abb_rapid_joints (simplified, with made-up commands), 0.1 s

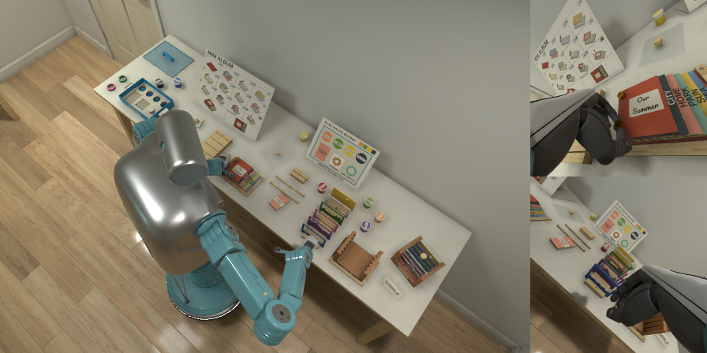R joints 35 102 -65 135 42 -28 47, 328 -361 972, 0 0 -100, 95 30 0, 11, tips 15 33 125, 22 60 126, 4 60 125. L joints -8 18 -36 124 -30 -97 78, 305 198 829, 0 0 -100, -72 -69 0, 5, tips 18 -32 106, 18 -61 107, 7 -43 69. Torso joints 380. Base. Camera -90 -664 2438, 28 40 -87, 82 -57 1
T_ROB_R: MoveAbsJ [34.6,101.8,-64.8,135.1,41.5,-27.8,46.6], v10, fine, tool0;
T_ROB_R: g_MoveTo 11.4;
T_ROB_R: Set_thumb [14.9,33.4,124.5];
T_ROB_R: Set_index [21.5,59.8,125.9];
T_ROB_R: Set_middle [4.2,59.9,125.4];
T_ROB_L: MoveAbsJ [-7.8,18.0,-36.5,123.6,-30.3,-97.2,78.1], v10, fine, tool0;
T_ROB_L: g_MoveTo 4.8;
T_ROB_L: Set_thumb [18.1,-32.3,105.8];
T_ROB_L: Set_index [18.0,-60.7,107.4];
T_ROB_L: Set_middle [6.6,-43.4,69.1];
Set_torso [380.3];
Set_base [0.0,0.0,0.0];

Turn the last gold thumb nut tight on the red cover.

T_ROB_R: MoveAbsJ [34.5,101.8,-64.7,135.1,41.7,-27.8,46.4], v10, fine, tool0;
T_ROB_R: g_MoveTo 11.5;
T_ROB_R: Set_thumb [15.0,32.8,124.5];
T_ROB_R: Set_index [21.5,59.7,125.9];
T_ROB_R: Set_middle [4.3,59.7,125.3];
T_ROB_L: MoveAbsJ [-8.2,32.0,-38.3,128.3,-17.8,-81.7,65.8], v600, fine, tool0;
T_ROB_L: g_MoveTo 0.0;
T_ROB_L: Set_thumb [18.7,-38.0,103.1];
T_ROB_L: Set_index [18.9,-55.1,104.4];
T_ROB_L: Set_middle [6.6,-43.4,66.1];
